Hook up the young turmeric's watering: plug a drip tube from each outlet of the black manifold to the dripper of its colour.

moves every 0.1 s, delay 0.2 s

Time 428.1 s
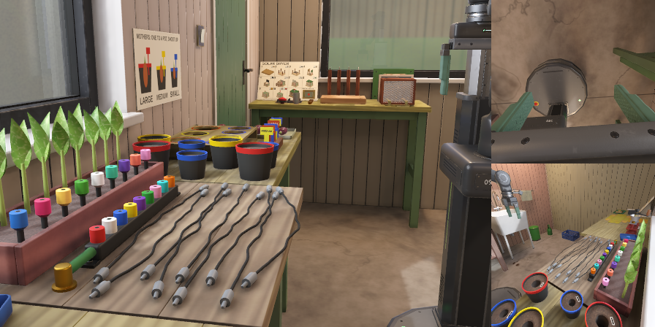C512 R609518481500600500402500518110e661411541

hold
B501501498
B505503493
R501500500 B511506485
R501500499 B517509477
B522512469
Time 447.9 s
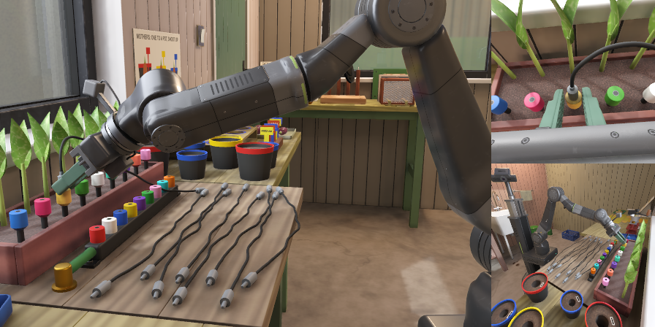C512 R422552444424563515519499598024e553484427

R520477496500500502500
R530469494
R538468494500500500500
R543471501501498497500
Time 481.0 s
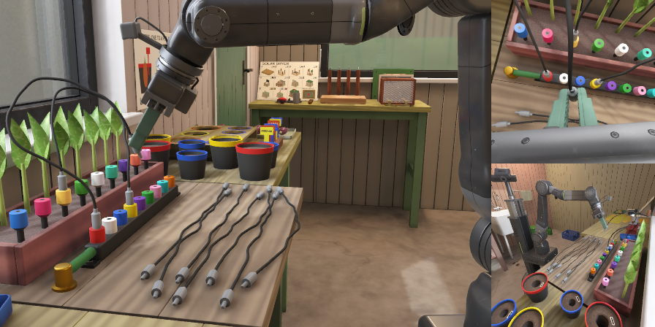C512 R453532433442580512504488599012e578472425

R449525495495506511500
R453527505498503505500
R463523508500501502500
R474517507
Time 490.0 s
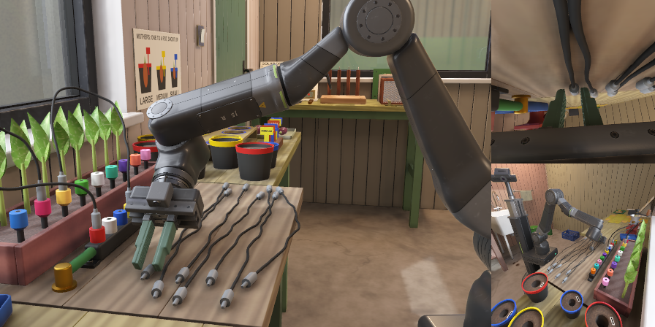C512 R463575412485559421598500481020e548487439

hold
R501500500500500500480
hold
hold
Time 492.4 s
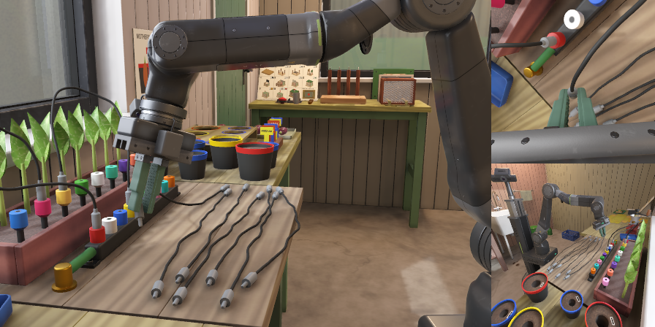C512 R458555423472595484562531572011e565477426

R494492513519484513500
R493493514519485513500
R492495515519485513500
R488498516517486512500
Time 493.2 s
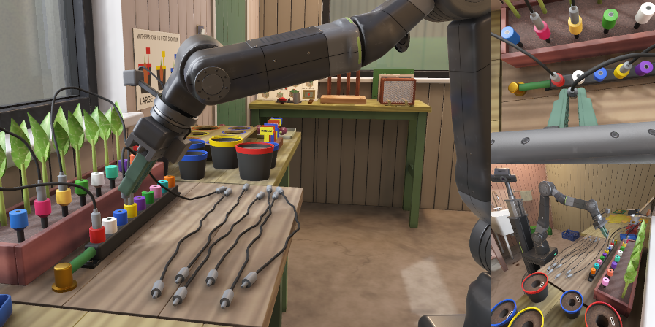C512 R450552435443582511519501598011e570475425

hold
R501498500
hold
hold
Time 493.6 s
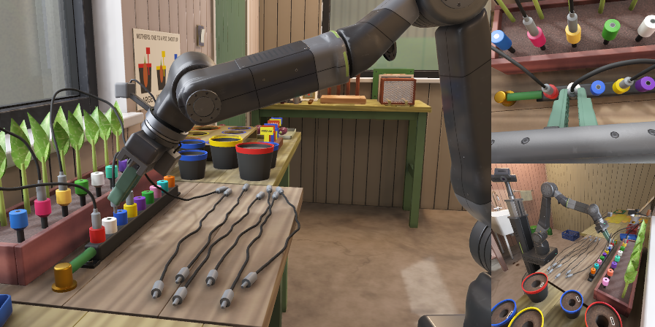C512 R447555437442581511519500598011e567476425

hold
hold
hold
hold
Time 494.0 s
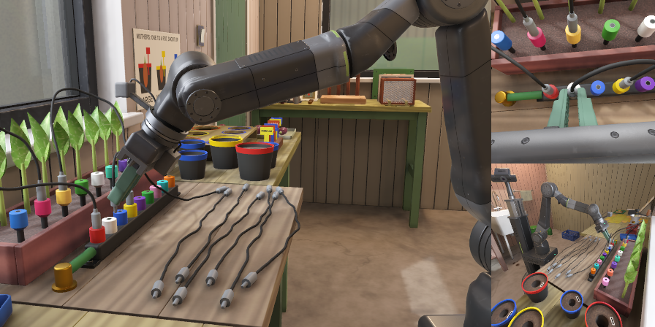C512 R446556437442581511519500598011e567476426

hold
R495502502
R490504503
R492506502
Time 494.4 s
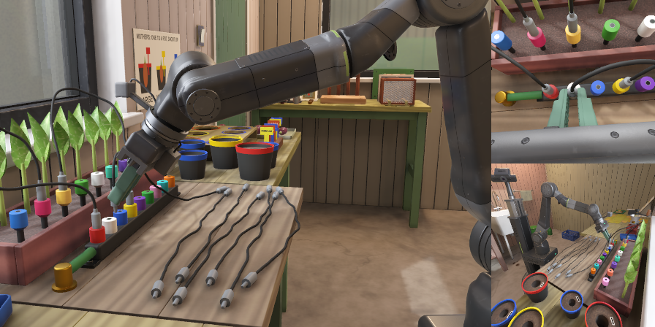C512 R446556437442581511519500598011e566477426

R497506501
R500505500
R501506500500500499500
R501509500
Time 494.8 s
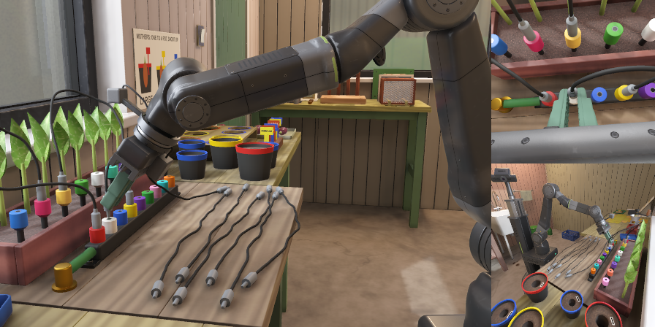C512 R443559438442581511519500598011e563478425

R500514500500500498500
R500516500500500498500
R500518500500500497500
R500516500
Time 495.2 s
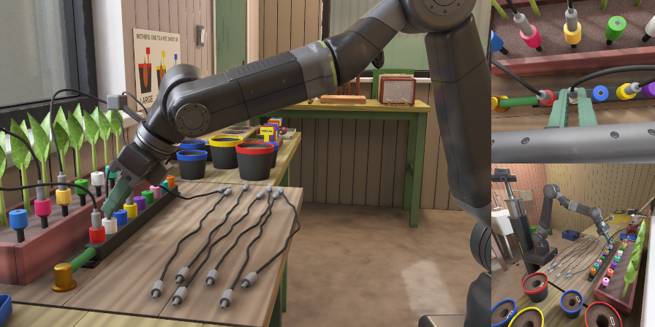C512 R443562438443581511519500598011e561479425

hold
R500508501500500499500
R500499501500500500500
R500497501499500500500
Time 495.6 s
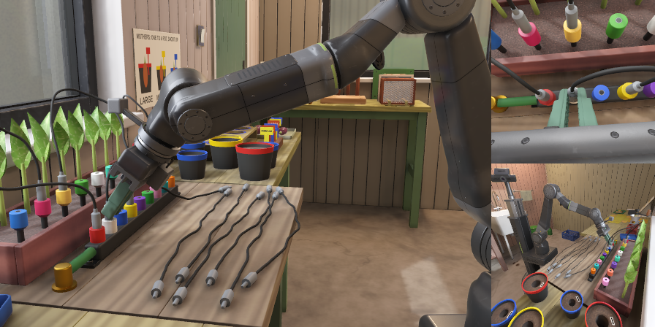C512 R443562438442581512519499598011e562479425

hold
hold
hold
hold
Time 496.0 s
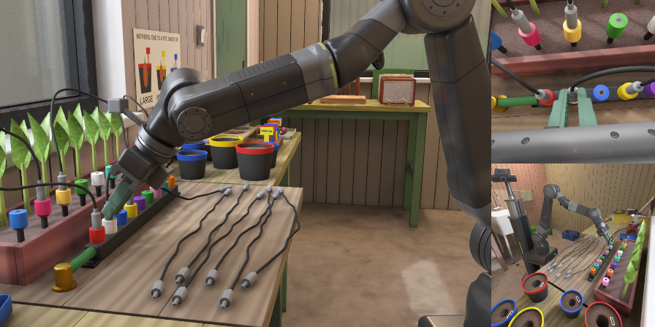C512 R443562438442581511519500598011e562479425

R500501500501500500500
R500504500501500499513
R500505500
hold
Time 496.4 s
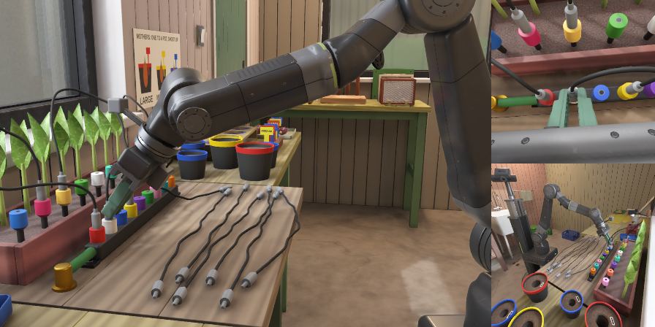C512 R443562438442581511519500598011e561479425

hold
R502497500
R509485499500500501500
R517473498
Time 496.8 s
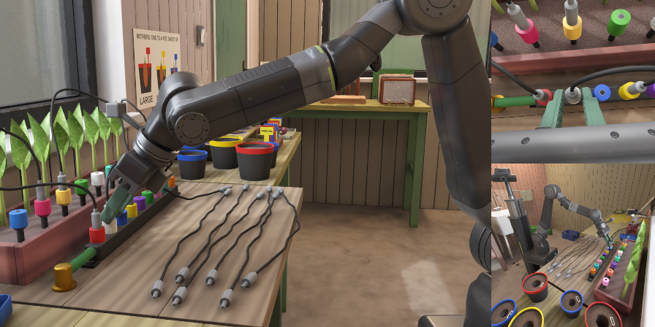C512 R443563438443581512519499598024e561479425

R528466502501498499500
R533468509502496495500
R529480524505492487500
R521494537508488480500
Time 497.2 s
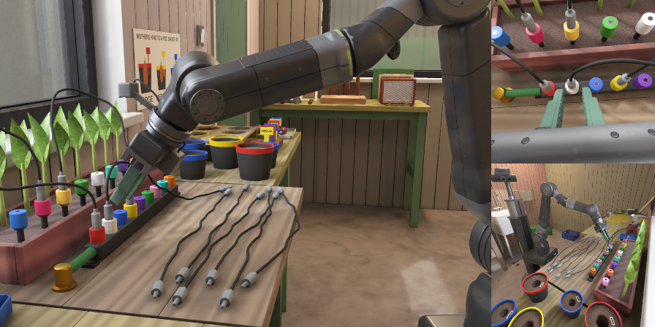C512 R452552438443582511517498599024e574473427

R515503542509485477500
R513505542510484476500
R512505542510485476500
R511505541510485476500
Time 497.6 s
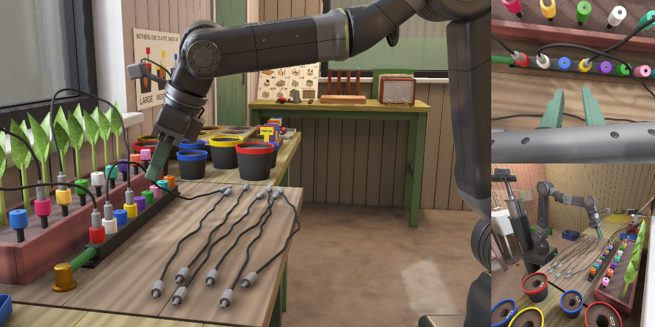C512 R461550456470595514492483598024e568476431

R511505541510485476500
R511505541510485477500
R511505541510485477500
R511504540511485477500
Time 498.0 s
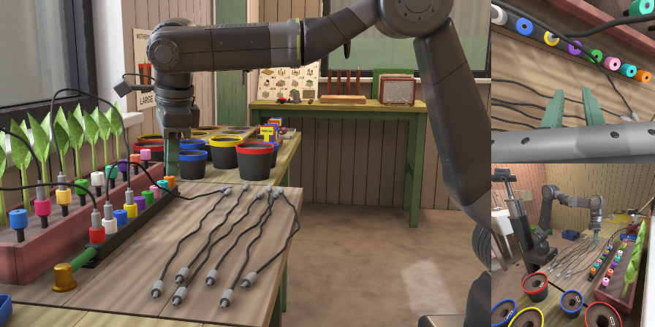C512 R466552474501597524462478590024e554483436

R511505539511485477500
R510505539510485477500
R510505540510485477500
R510506539510485477500
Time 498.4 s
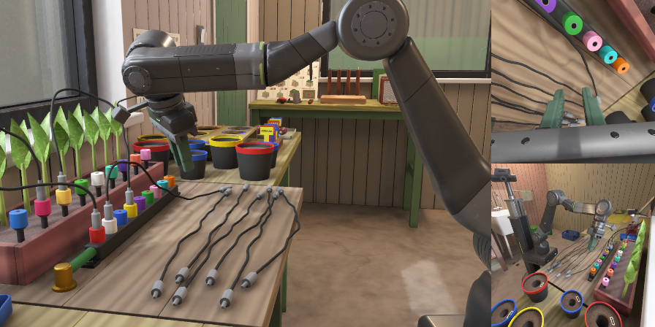C512 R470554489523589539439482577024e542491440

R511510538510487479500
R511515537508489482500
R509520527505492489500
R507521515
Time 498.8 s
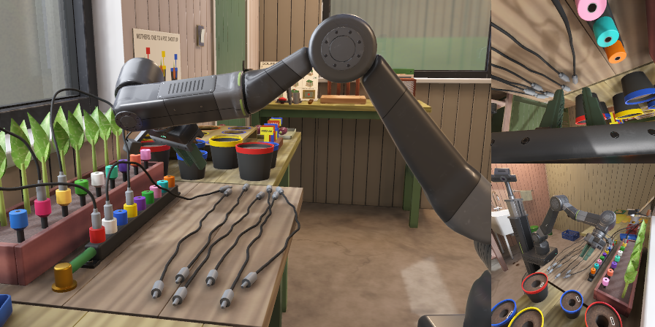C512 R475559509541570559419498559024e535499445

R504513505501499499500
R502504501
hold
hold
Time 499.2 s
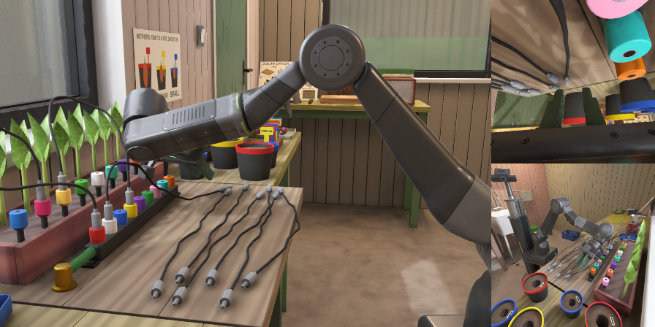C512 R476565513542567562417501556024e534500447

hold
hold
R506504504500502501487
R511508508500504501500
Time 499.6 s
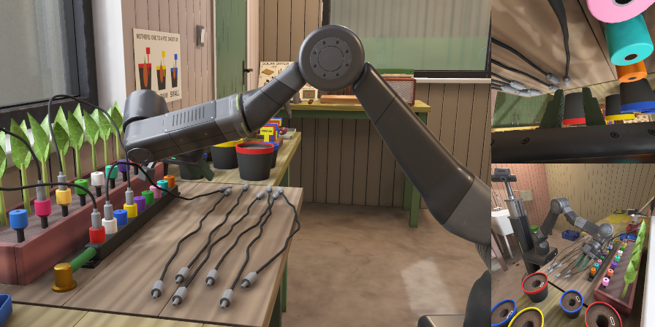C512 R476565513542567562417500556024e534500447

R515511511501505500500
R515512511501506500500
R511512508
R508512505500502500500
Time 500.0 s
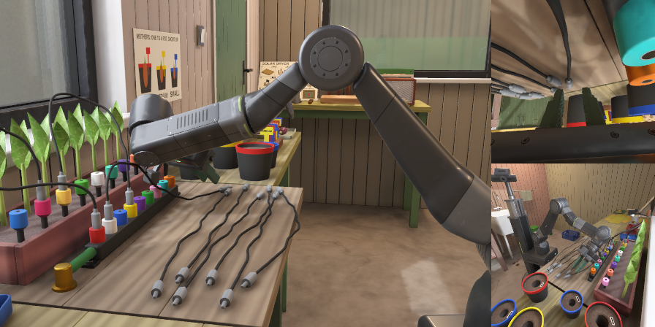C512 R481569517546566559421500561011e534500450

R504510502
R501507500500500500517
R501504499500500500500
hold
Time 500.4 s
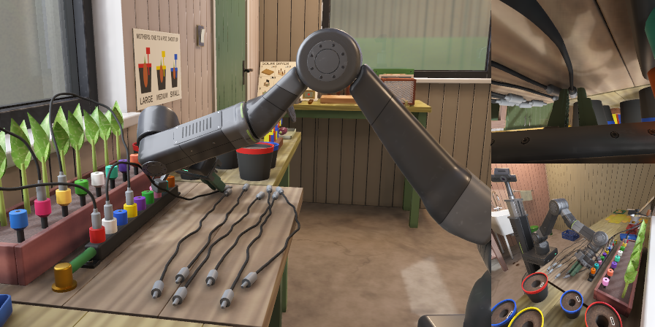C512 R484575519547566558423500563011e534501451

hold
hold
hold
R501499500500500500496
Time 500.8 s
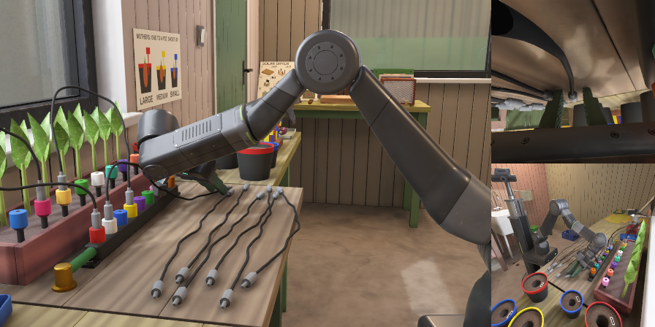C512 R484575519547566558423500564028e534501452

R504499504
R508499507
R508499507
R507499506
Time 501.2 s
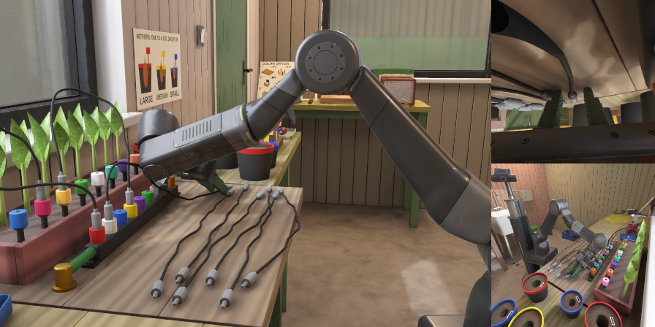C512 R485575520547566558423500564027e534501452

hold
R502499501
R500499499500500500476
hold
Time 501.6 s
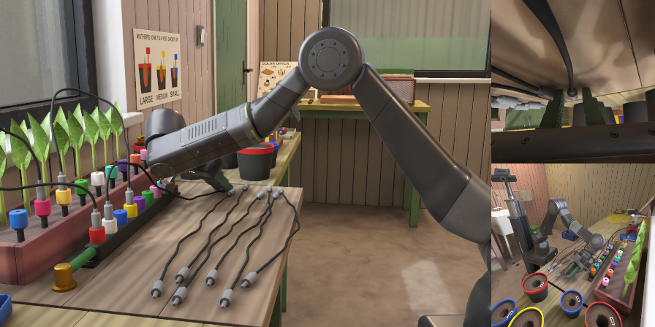C512 R487575522547566558423500564024e535500453

R501499499
hold
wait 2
R501488499500500501500
R500476498500501502500
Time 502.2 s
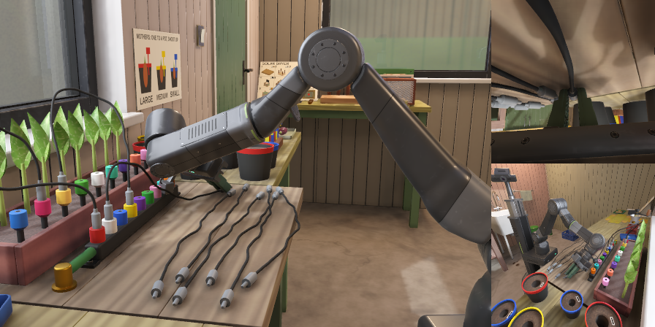C512 R487575522548566558423500564012e535500453

R498466493498504507500
R495462486495507513500
R491465477493510519500
R487472471492512522500
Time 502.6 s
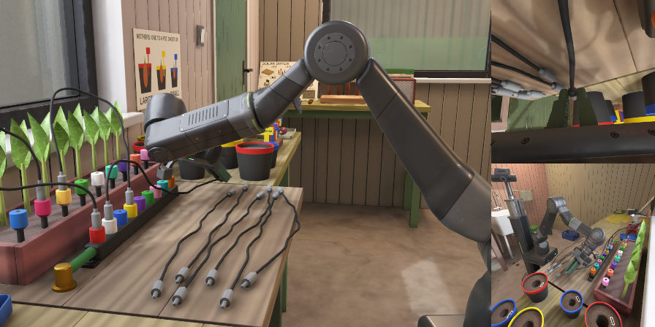C512 R486564520545571554426496567012e540495452

R486476468491513523500
R485478467491513524500
R484479466491512524500
R484479466491512523500
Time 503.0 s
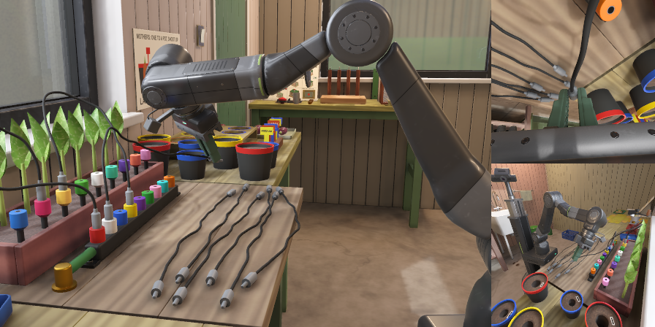C512 R480552508526589538443482580012e549488447

R485479466491513523500
R484479466492513524500
R484479466492512524500
R483479466491512523500
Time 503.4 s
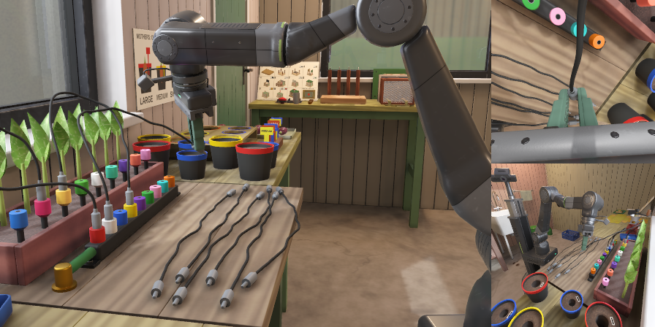C512 R472544493498597524467477592012e560480442

R483479467491512523500
R482480466491512524500
R479482467491512524500
R474488471492512523500
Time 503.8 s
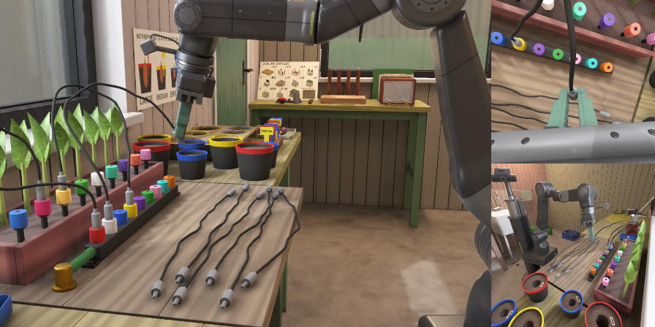C512 R464535479468593515493482598012e572474437

R465502483492512522500
R457516495493510520500
R455524504496506513500
R458525507
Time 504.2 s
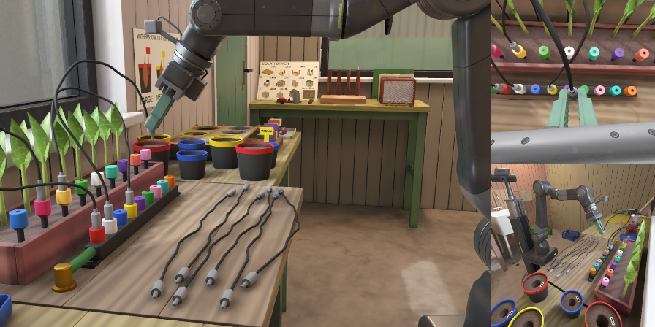C512 R451533469440579512515496599012e572474435

R467521507500501501500
R477515505
R489507503500500501500
R497502501
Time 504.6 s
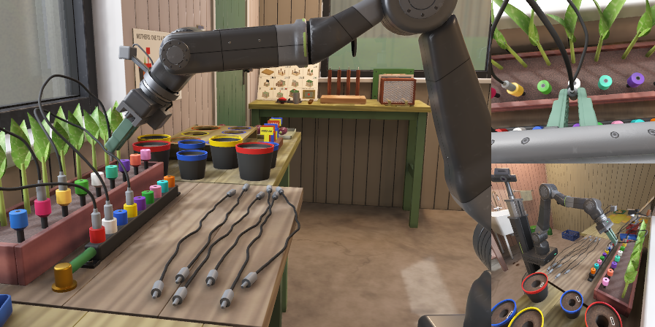C512 R434543471435575513520500598012e558481437

hold
hold
hold
hold
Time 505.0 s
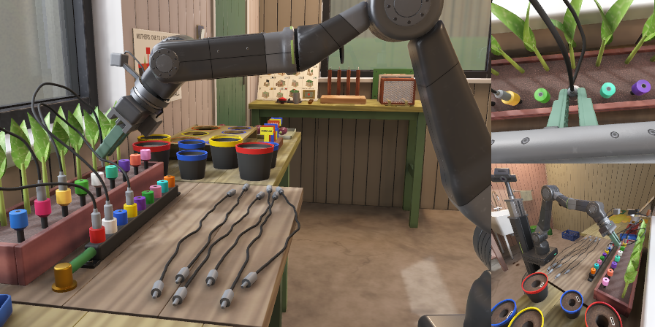C512 R432544471434574513519500598012e557481437

R501499500
hold
R497501501
R491503502
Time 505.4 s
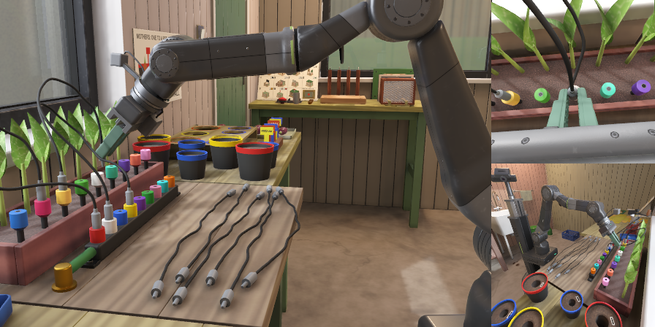C512 R432544472435575513519500598012e557481437

R491506502501500499500
R495506501
R499505500
R501506500
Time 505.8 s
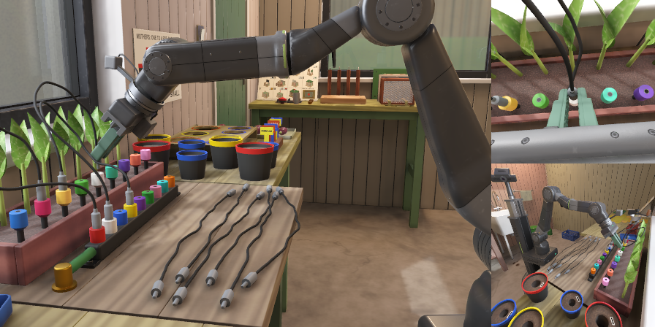C512 R429546472435575513519499598012e553483438

R501508500
R500511500499500499500
R500516500499500497500
R500518500
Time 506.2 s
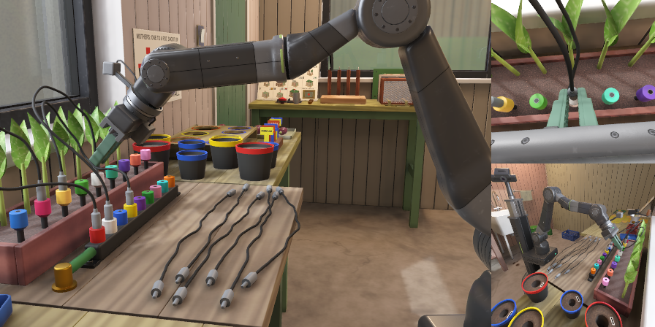C512 R429548472435575513519499598012e553484438

R499520500500500497500
R499518500
R500511500499500497500
R500501500500500499500
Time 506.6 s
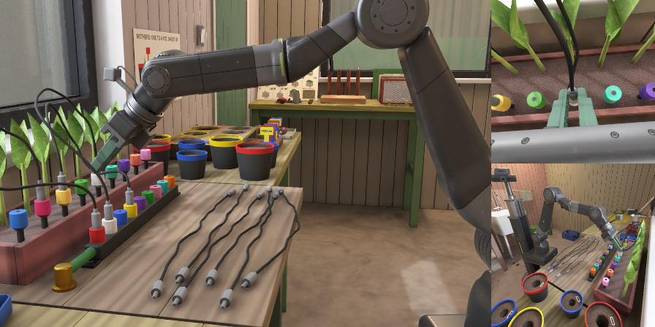C512 R429550472435575513519500598012e552484438

R500497500500500500500
R500496500
hold
hold
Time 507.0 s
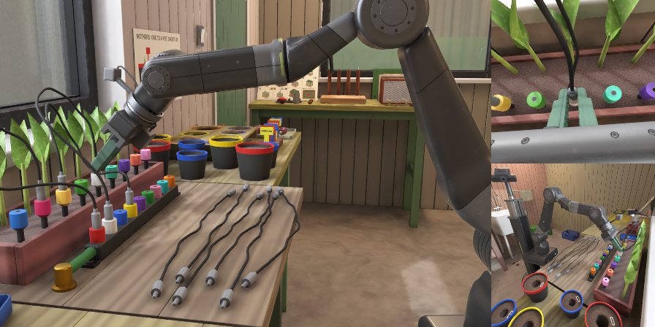C512 R429550472435575513519500598012e553484438

R500500500
R500504500500500500512
R500505500
hold
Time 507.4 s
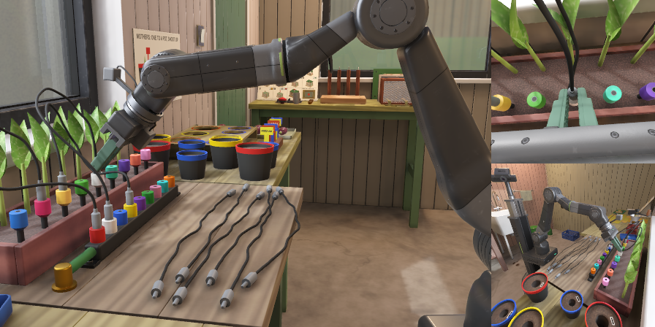C512 R429551472435575513519500598016e552484438

hold
R503495499
R510485498
R518473496501500501500
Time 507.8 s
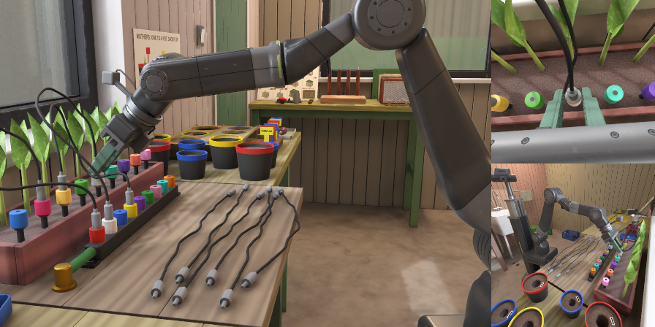C512 R429551472436575513519500598024e552484438

R528463494
R535459493
R541458495501499498500
R545463498503496495500
